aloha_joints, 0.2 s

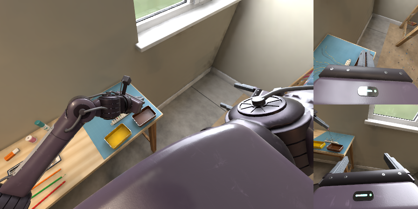R joints 45 128 -135 114 63 34 -113, 211 -514 226, 94 15 -32, 23 -95 21, 110. L joints 48 13 -65 100 -50 -38 -111, 445 -194 195, 30 -67 -68, -91 -41 -1, 3. Torso joints 790. Base. Camera 110 -45 689, 45 -32 -83, -58 -81 0
[0.837, 0.219, -1.143, 1.738, -0.874, -0.660, -1.931, 0.03, 0.786, 2.229, -2.356, 1.983, 1.101, 0.593, -1.974, 1.00, 0.790, 0.000, 0.000, 0.000]

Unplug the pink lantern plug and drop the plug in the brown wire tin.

[0.808, 0.241, -1.153, 1.706, -0.838, -0.639, -1.988, 0.00, 0.788, 2.227, -2.357, 1.980, 1.101, 0.593, -1.973, 1.00, 0.790, 0.000, 0.000, 0.000]
